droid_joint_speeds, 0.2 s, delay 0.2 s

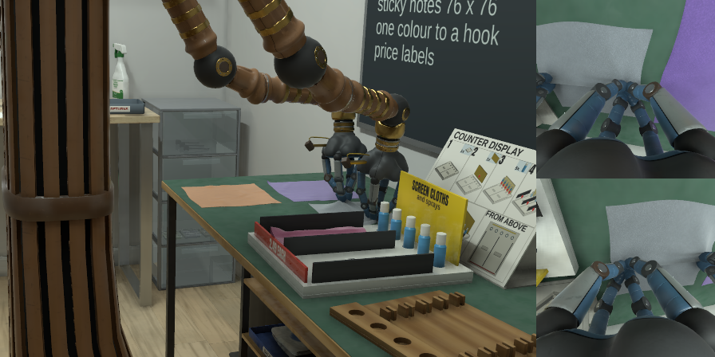R joints -10 35 -30 46 26 -72 -16, 705 77 34, 0 17 -98, 71 69 12, 0, tips 0 -10 180, 13 -3 182, -1 8 183, -13 1 180. L joints -1 24 13 61 5 -86 -56, 705 259 34, 0 -18 -98, -71 70 -13, 0, tips 0 10 180, 11 2 182, -2 -7 182, -14 -1 180. Torso joints 612. Base. Camera -239 -1584 548, 35 91 -23, 94 -35 4

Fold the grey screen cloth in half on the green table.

[0.01, 0.00, -0.02, 0.03, 0.01, -0.02, 0.01, 1.00, 0.000, 0.000, 0.000, 0.000, 0.000, 0.000, 0.000, 0.000, 0.000, 0.000, 0.000, 0.000, 0.01, 0.00, 0.00, 0.01, 0.00, -0.02, 0.00, 1.00, 0.000, 0.000, 0.000, 0.000, 0.000, 0.000, 0.000, 0.000, 0.000, 0.000, 0.000, 0.000, 0.026, 0.000, 0.000, 0.00]
